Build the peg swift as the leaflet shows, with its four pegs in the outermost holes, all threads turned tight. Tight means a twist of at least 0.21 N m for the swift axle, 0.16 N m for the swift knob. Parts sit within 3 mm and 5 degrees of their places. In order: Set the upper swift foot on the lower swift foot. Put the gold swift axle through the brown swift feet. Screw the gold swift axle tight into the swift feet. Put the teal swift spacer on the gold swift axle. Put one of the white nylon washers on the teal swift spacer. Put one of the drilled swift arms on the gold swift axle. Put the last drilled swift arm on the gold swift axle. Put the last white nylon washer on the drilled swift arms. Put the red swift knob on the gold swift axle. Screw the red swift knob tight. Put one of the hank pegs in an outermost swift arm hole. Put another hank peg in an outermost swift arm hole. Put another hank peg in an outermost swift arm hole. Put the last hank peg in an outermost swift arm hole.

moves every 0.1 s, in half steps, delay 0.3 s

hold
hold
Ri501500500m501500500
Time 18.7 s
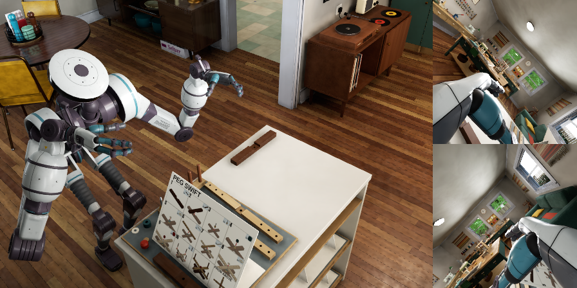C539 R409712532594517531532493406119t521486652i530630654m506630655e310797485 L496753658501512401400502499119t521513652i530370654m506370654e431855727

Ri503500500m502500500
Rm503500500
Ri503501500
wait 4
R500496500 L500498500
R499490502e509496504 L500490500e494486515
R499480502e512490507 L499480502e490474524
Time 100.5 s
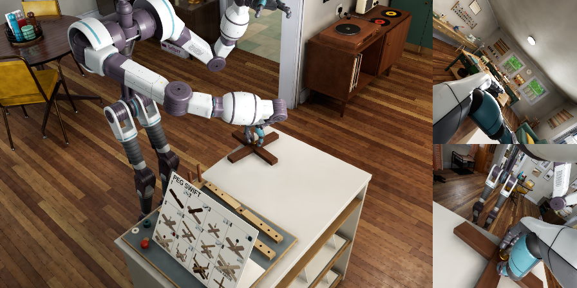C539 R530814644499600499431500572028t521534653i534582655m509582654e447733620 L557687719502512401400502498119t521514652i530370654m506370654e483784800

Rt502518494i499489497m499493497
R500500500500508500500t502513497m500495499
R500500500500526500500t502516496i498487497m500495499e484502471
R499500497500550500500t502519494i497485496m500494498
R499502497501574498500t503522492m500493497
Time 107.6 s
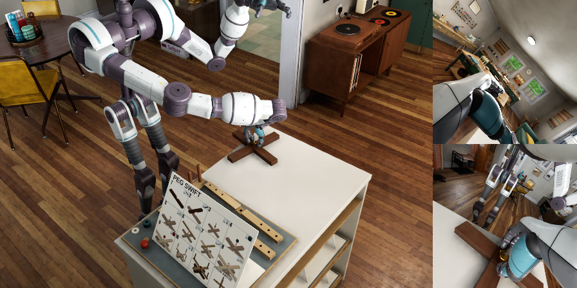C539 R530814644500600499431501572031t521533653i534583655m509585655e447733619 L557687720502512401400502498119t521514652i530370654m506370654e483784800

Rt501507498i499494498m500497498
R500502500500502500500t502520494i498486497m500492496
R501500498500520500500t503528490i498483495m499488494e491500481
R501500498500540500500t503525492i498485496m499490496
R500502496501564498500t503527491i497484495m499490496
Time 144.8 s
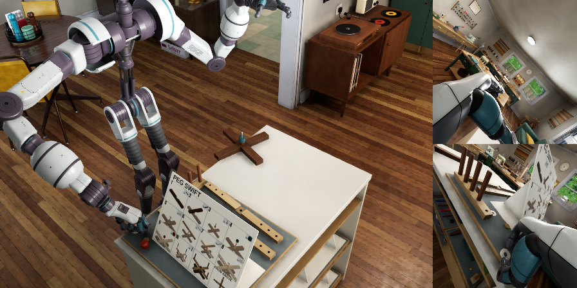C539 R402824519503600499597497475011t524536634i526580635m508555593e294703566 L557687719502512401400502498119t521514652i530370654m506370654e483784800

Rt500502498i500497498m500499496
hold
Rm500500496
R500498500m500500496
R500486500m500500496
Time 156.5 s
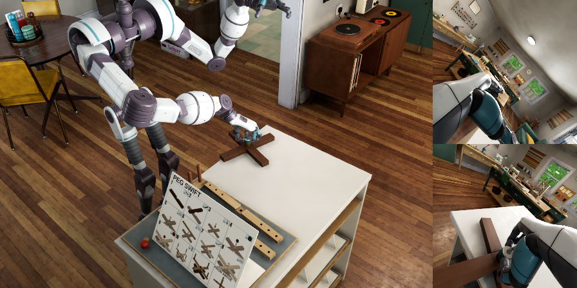C539 R524814643502600500597498476013t524534633i526580635m508556579e418713579 L557687719502512401400502498119t521514652i530370654m506370654e483783800

R535500485
R535500485
R532498486e517494512
R519500491
R508498497
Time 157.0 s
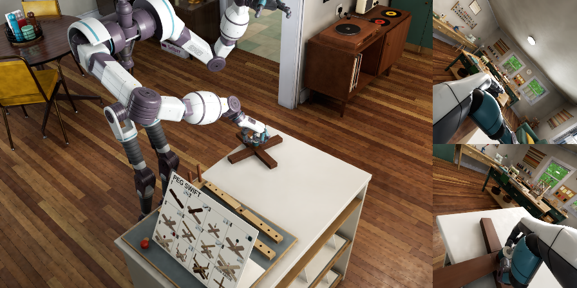C539 R533814638502600500597498476013t524534633i526580635m508556579e421714581 L557687719502512401400502498119t521514652i530370654m506370654e483784800

hold
hold
Rt501504499i501495498
R500502500t500501499i500498499
Rt500499500i500501500
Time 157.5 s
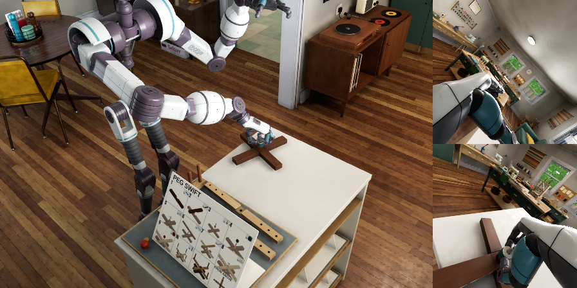C539 R537814637503600500597497476013t524534633i526580635m508556579e423713582 L557687719502512401400502498119t521514652i530370654m506370654e483784800

hold
Rt500499500
R500496500t500499500i500501500
R500482500t500497500i500503500
R500462500t500493500i499508500m500499503
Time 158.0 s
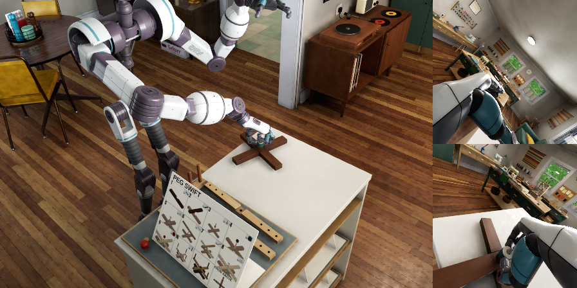C539 R537814637503600500597497476015t524533633i526581636m508556579e422713582 L557687719502512401400502498119t521514652i530370654m506370654e483784800

R500442500i499507499m500498508e497460492
R499432502t500497500i499504499m500498509e497450492
R500432500m500499509e496452494
R500444500t500501500m500500506e498462495
R500468500m500501504
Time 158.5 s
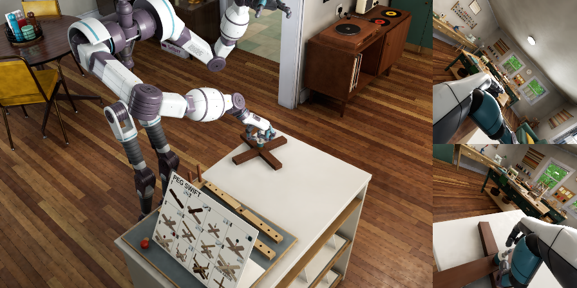C539 R537805637503600500597497476025t524527633i525589635m508554584e421705581 L557687719502512401400502498119t521513652i530370654m506370654e483784800

R500490500
Rm500500501
Rm500500501
Ri500500501
Rt501498504i500504507m500500505
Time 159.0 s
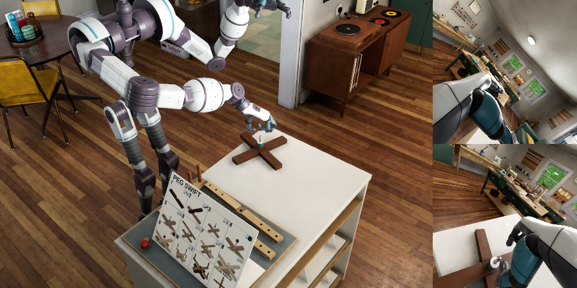C539 R536795637503600500597497476024t524527633i525589635m508555592e421700580 L557687719502512401400502498119t521513652i530370654m506370654e483784800

Rt501487515i501517517m499502525
Rt502471519i505531518m498527550
Rt498469515i508533511m500567554
Rt497473505i507519503m501565536
Ri505506500m503548512
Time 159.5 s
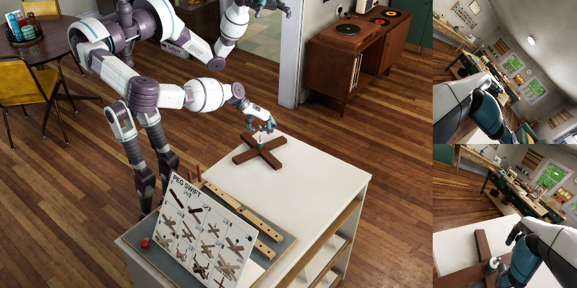C539 R536795637503600500597497476047t525515647i526607652m507557619e421700580 L557687719502512401400502498119t521514652i530370654m506370654e483784800

Rt498492498i502503499m502522500
hold
hold
hold
hold
